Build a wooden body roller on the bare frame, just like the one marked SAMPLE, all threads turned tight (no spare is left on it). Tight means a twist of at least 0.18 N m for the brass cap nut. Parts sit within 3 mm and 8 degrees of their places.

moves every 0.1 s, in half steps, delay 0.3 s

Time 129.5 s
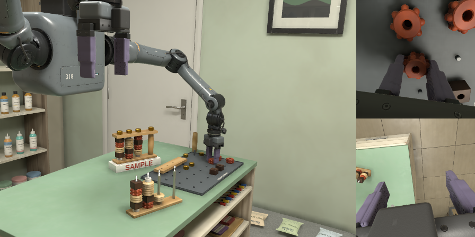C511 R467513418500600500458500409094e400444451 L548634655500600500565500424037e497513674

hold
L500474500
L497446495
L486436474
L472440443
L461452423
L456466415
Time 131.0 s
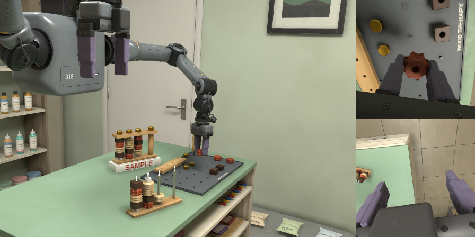C511 R467513418500600500458500409094e400444451 L529612619500600500565500424037e498506674

L455478410e539494431
L455478410e537492427
L453480410
L455480410
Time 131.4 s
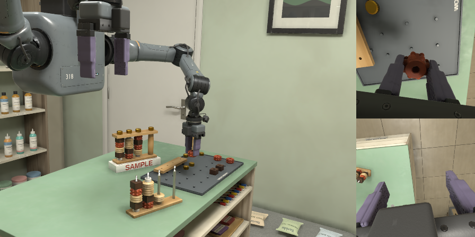C511 R467513418500600500458500409094e400443451 L519608599500600500565500424037e505506663

L455480408
Re498500500 L453478410e523482402
L453478410e517468397
L457478411e507478396
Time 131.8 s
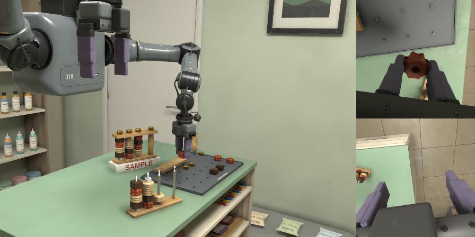C511 R467513418500600500458500409094e400444451 L508603578500600500565500424037e513505645

L455482410e501478397
L453484410e493470394
L456488413e487482399
L459494419
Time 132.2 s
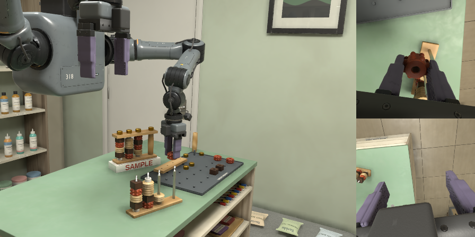C511 R467513418500600500458500409094e400444452 L498598558500600500565500424037e517501623

L467500436
L476500456
L489500478
L497500493
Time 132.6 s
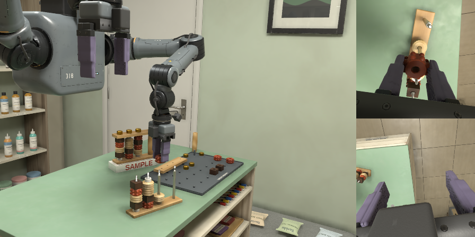C511 R467513418500600500458500409094e400443451 L488596539500600500565500424037e514497601

hold
hold
L514510512
L525522522
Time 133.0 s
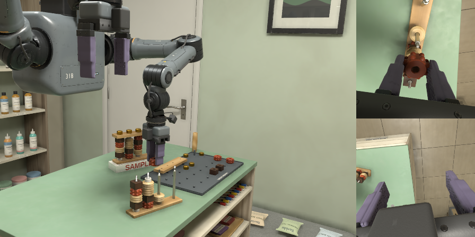C511 R467513418500600500458500409094e400443451 L485596533500600500565500424037e512498594

L518528517
L505532505
L502532498
L500534500
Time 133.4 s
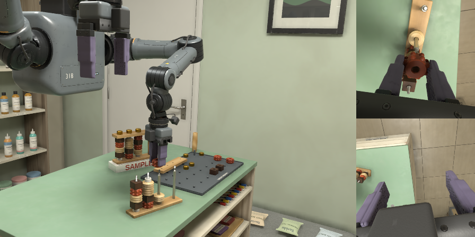C511 R467513418500600500458500409094e399443451 L488598535500600500565500424037e513499597

L500540502
L500546500e497522492
L500556500
L500560500
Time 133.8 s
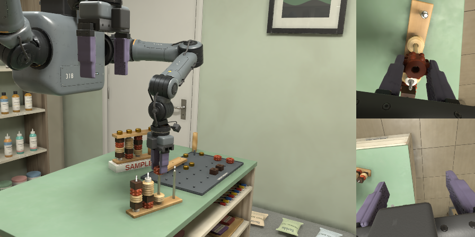C511 R467513418500600500458500409094e399443451 L488605536500600500565500424037e513504597

L500554500
L500546500500500500512
L500526500
hold
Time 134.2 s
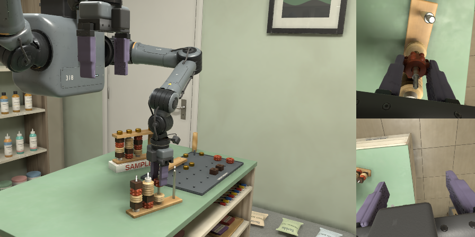C511 R467512418500600500458500409094e400444452 L488618536500600500565500424037e512511595

hold
L500500500
hold
hold
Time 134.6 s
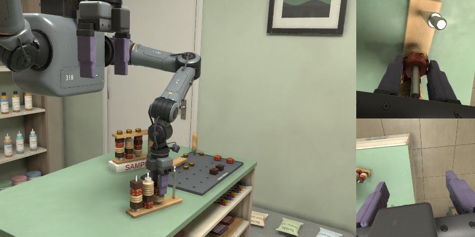C511 R467513418500600500458500409094e400444452 L488624536500600500565500424039e512515594

hold
L500474500
L500444500
L502420500e508446513
L502408502e508438515
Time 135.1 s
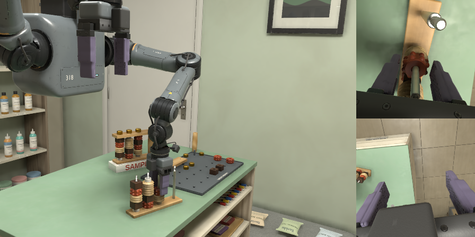C511 R467513418500600500458500409094e400444452 L488623536500600500565500424049e512515594

L510410512500498500500e506440525
L520424529500496500492
L536456554500494500500
L552494574502492500500
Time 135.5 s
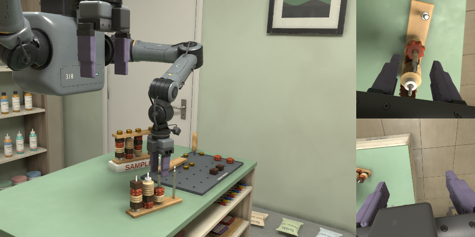C511 R467512418500600500458500409094e400443451 L489607536500600500565500424049e513505597

L556512583502490500500
L556516583500490500500e505500592
L558516583500490500500e499500589
L558516583500492500500e494498584
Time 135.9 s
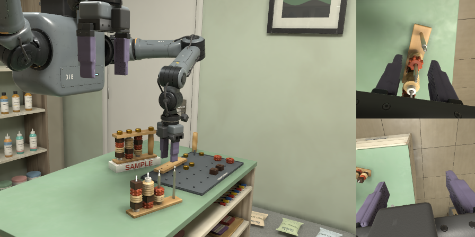C511 R467513418500600500458500409094e400444452 L498598550500600500569500428041e516498611

L557516581500492500500
L559514581500490500500
L558514583500490500500
L556516583500490500500
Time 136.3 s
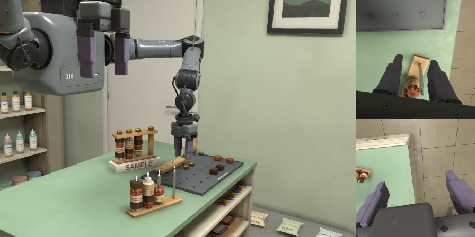C511 R467513418500600500458500409094e399443451 L511601568500600500574500433041e516498631

L556516583500490500500
L559514581500490498500e478502553
L559514581502492498500e481496546
L559516581500492500500
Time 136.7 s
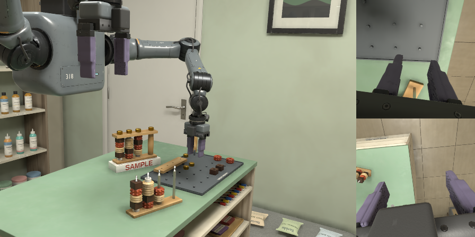C511 R467513418500600500458500409094e399443451 L524605587500600499579500439041e512500648

L557524581500490500500
L551532578500490500500e481528532
L545548563500492498500
L533562549
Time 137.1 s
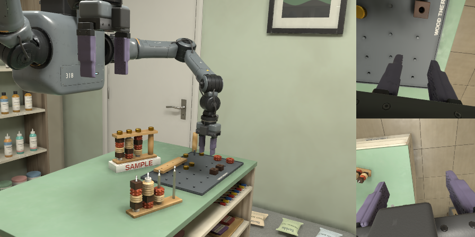C511 R467512418500600500458500409094e399443451 L537608605500600500583500444041e507500659

L519558525500498500500
L507546509500498500500
L502524502
hold
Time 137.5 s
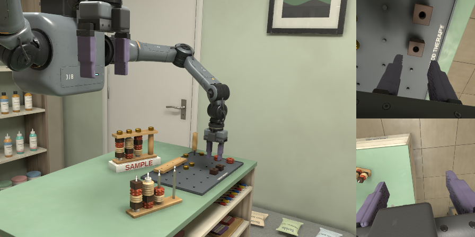C511 R467513418500600500458500409094e400444452 L546620618500600500586500449041e505506663

L502500500
hold
L500504498
L500520500500498500500
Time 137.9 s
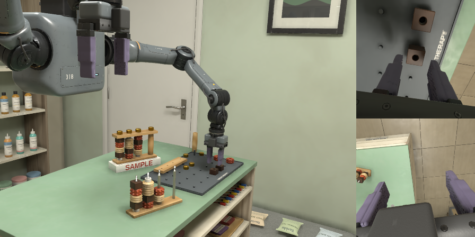C511 R467513418500600500458500409094e400444452 L546624619500600500586500449041e506509661

L500538500
L498544500
L500538500
L500522500
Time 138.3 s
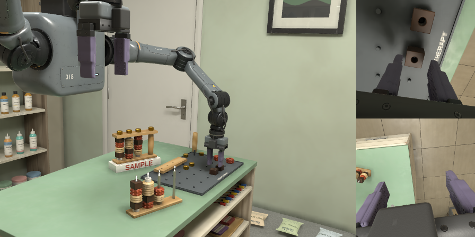C511 R467513418500600500458500409094e400444452 L546627619500600500587500450041e506510661

L500506500
hold
L500498502500498500460
L500500500
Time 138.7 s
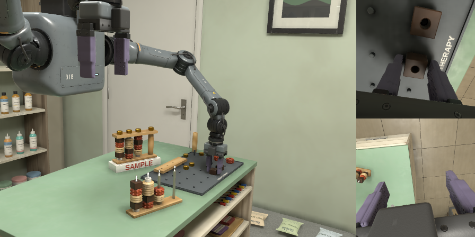C511 R467513418500600500458500409094e400444452 L546634618500600500587500450041e507515658

hold
L500500500
hold
hold
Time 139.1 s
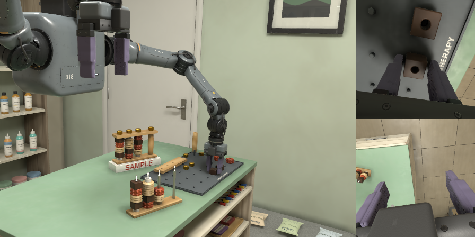C511 R467513418500600500458500409094e400444452 L546634618500600500587500451041e507515658

hold
hold
L500474500
L498446498
L495422491500502500500e495458519
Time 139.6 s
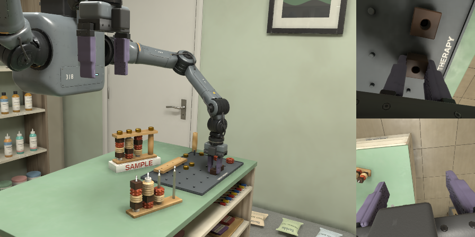C511 R467513418500600500458500409094e400444452 L546634619500600500587500451030e507515658

L485412480500504500500
L472418459500506500500
L458436443502508502500
L450456428502510502500
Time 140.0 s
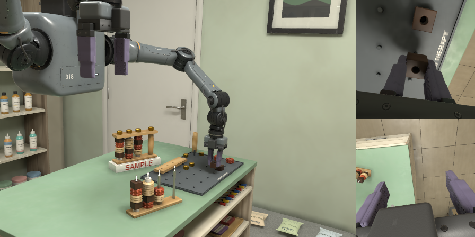C511 R467513418500600500458500409094e400443451 L546623618500600500587500450030e506509662

L445470419500510500500
L441478419500510500500e520488461
L441482419500512502500e523488451
L441482419500512502500e524490447
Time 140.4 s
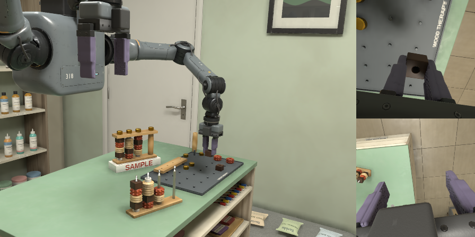C511 R467513418500600500458500409094e400443451 L537608606500600500584500445030e506503662

L442482417500512500500
L442482417500510500500
L441482419500510502500
L441482419500512502500
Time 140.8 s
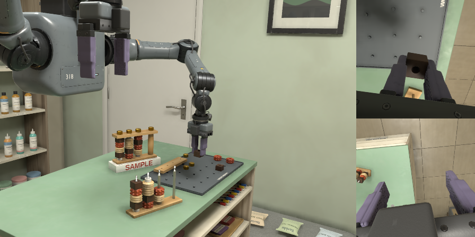C511 R467513418500600500458500409094e400443451 L524604588500600500579500438030e511501652

L441482419500512500500e514488417
L441482419500512500500
L441482419500510500500
L441486419500508500500e501492411
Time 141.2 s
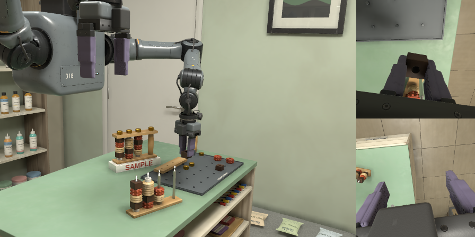C511 R467513418500600500458500409094e400443451 L511600569500600500573500432030e515501636

L441490419498508500500e492480404
L443494419e487480407
L448498426500502502500e481496410
L458500441500502502500
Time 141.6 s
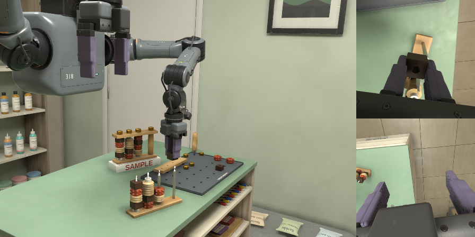C511 R467513418500600500458500409094e400443451 L498596551500600500567500426030e516499616

L472502459
L485502480
hold
hold
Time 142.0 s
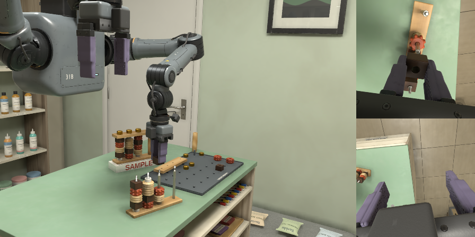C511 R467512418500600500458500409094e400444452 L487595535500600500565500424030e513497597

hold
L512508512
L525516522
L521522519
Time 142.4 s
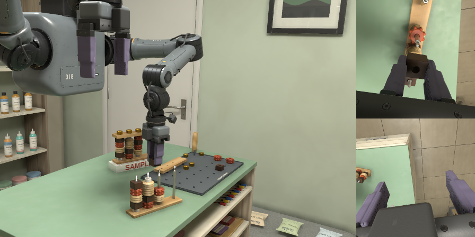C511 R467513418500600500458500409094e400444452 L485596533500600500565500424030e512497594

L511526510
L504528503
L500528500
L500528500500500498500
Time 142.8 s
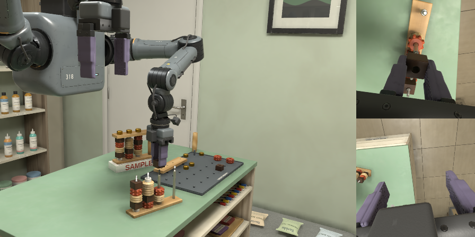C511 R467513418500600500458500409094e400444452 L488599536500600500565500424030e514499598

L500532500
L500540500
L500548500e496528489
L500546500e496522489
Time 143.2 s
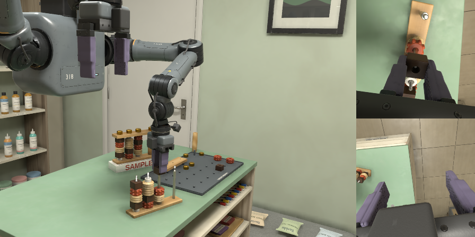C511 R467513418500600500458500409094e400444452 L489605536500600500565500424030e513503597

L500538500500500500510
L500522500500500500509
hold
hold
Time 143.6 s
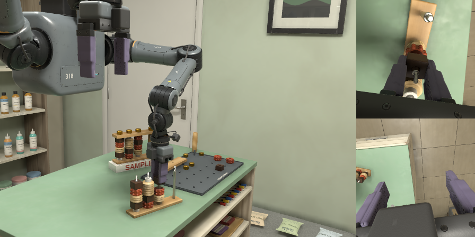C511 R467513418500600500458500409094e400443451 L489615536500600500565500424030e513508595

hold
hold
hold
hold
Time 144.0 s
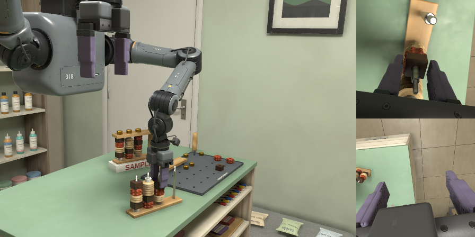C511 R467513418500600500458500409094e400444451 L489618536500600500565500424039e512510594

L500470500
L500438502
L503416505
L508408511500500502512
L528436541e512452556
L548476574
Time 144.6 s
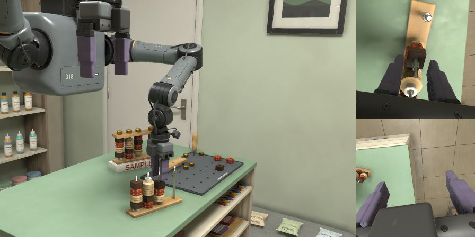C511 R467513418500600500458500409094e400444451 L489608536501600500565500424039e513506596

L557504591
L559516592
L559518590
L559518590e494500592
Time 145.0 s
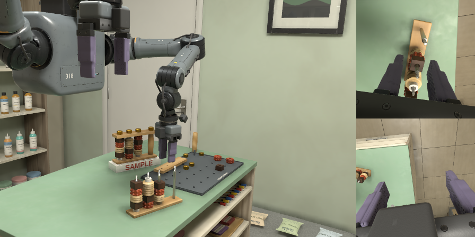C511 R467512418500600500458500409094e399443451 L495597545500600500565500424040e516497608

L559518592e489496587
L559516590e485496585
L559518590
L559518590
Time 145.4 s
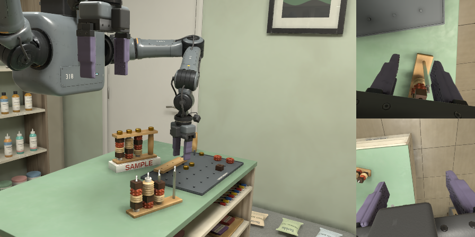C511 R467513418500600500458500409094e399444451 L510601568500600500565500424051e516497630

L559518592
L559518590e471522571
Re502504502 L559518590e473520563
L558516589
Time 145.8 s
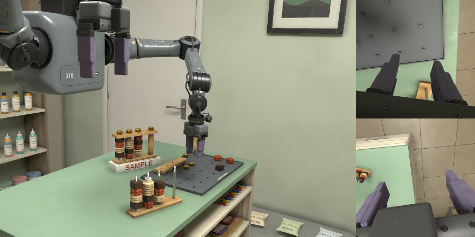C511 R467513418500600500458500409094e399443451 L521605586499600500565500424051e512498648

L562514588
L558520589e478520537
L558518589
L558516589
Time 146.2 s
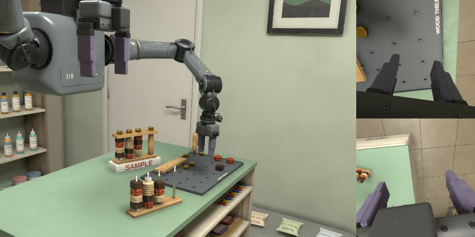C511 R467512418500600500458500409094e399443451 L536609608499600500565500424051e506501662

L561516590
L559518590
L559518590
L559518590
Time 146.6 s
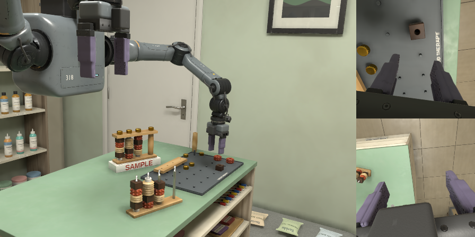C511 R467512418500600500458500409094e400444452 L550613628499600500565500424051e502504669

L558522585
L551526576
L536532556
L521532533
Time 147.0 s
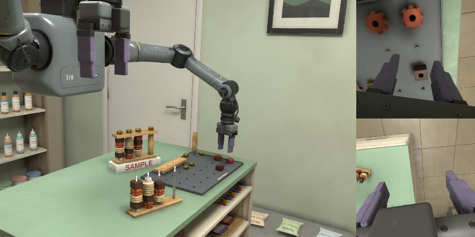C511 R467513418500600500458500409094e400444452 L563617649499600500565500424051e503507667

L510520514
L503506505
hold
hold
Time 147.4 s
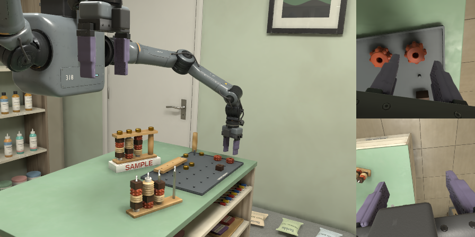C511 R467513418500600500458500409094e400444452 L570624659499600500565500424051e506514661

L500522500
L500542500
L498548500
L500538500
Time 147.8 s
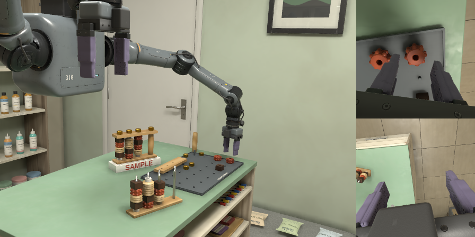C511 R467513418500600500458500409094e400444452 L570624660500600500565500424051e506514660

L500522500
hold
hold
L500500500500500500460
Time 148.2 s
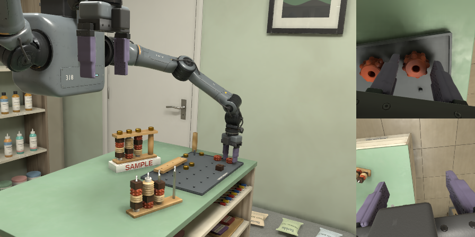C511 R467513418500600500458500409094e400444452 L570634660500600500565500424051e507521656

L500500500500500500460
L500500500500500500460
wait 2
L500500500500500500461
hold
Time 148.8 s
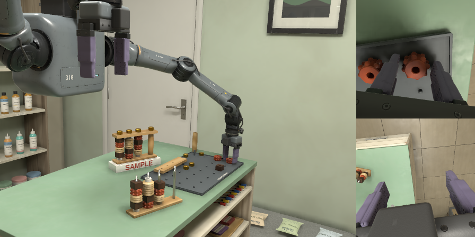C511 R467513418500600500458500409094e400444452 L570634660500600500565500424046e507522655

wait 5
L500472500
L497446495
L482434473
L462440444
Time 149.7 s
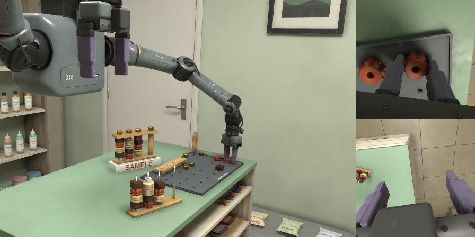C511 R467513418500600500458500409094e400444452 L570633660500600500565500424037e507522655

L451454424
L444470417
L442478415
L442480413
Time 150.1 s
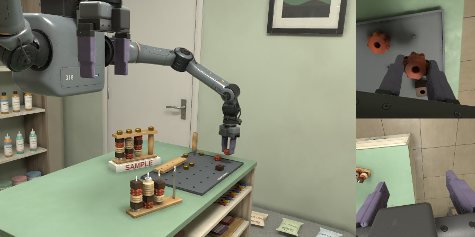C511 R467513418500600500458500409094e400444452 L564620651500600500565500424037e504511665

L442482413e502488498
L442482415e507486491
L442482413500500500500
L442482413
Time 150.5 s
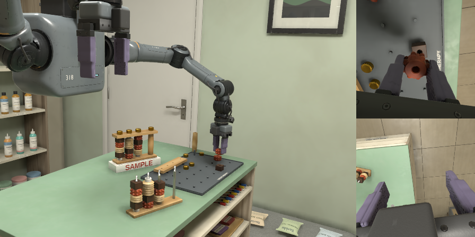C511 R467513418500600500458500409094e400444452 L551615632500600500565500424037e501508670

L442482415
L444480415
L442482415
L442482415e528496450
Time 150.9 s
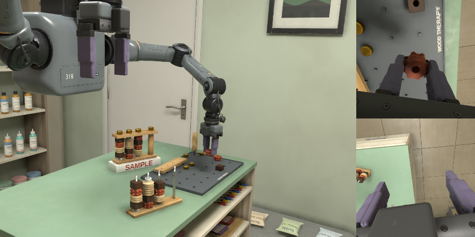C511 R467513418500600500458500409094e400444451 L539610613501600500565500424037e503506667

L442480413e529492444
L444480413e527492441
L442482415
L442480415
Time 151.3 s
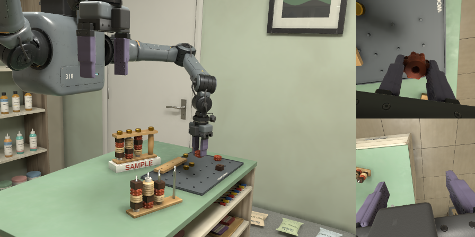C511 R467513418500600500458500409094e400444451 L526606594500600500565500424037e508506659

L442480415
L442482413e521478410
L442482415e515470401
L444480415e508482404
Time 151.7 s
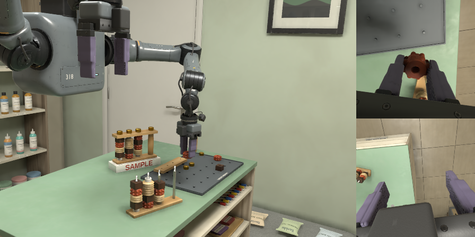C511 R467513418500600500458500409094e400444451 L513602574500600500565500424037e513505644

L442482413e501476399
L442484413e495474398
L446488417e488490403
L447496421e486502415
